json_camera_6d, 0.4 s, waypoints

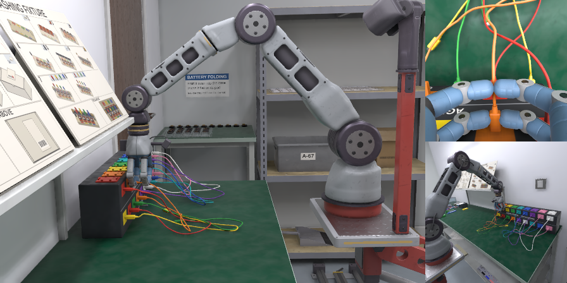R -205 127 1410, 2 99 16, -3 16 -99, 0, tips 18 -10 129, 18 6 129, -18 10 129, -18 -14 129. Base. Camera 476, -2 -99 -17
{"arm": {"position": [-0.205, 0.127, 1.410], "rotation": [0.999, -0.015, -0.030, -0.027, 0.157, -0.987], "gripper": 0.000, "thumb": [0.018, -0.010, 0.129], "index": [0.018, 0.006, 0.129], "middle": [-0.018, 0.010, 0.129], "ring": [-0.018, -0.014, 0.129]}, "base": [0.000, 0.000, 0.000]}

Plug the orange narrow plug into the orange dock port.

{"arm": {"position": [-0.203, 0.119, 1.409], "rotation": [1.000, -0.018, -0.020, -0.017, 0.156, -0.988], "gripper": 0.029, "thumb": [0.018, -0.023, 0.131], "index": [0.018, 0.023, 0.130], "middle": [-0.018, 0.023, 0.130], "ring": [-0.018, -0.022, 0.130]}, "base": [0.000, 0.000, 0.001]}
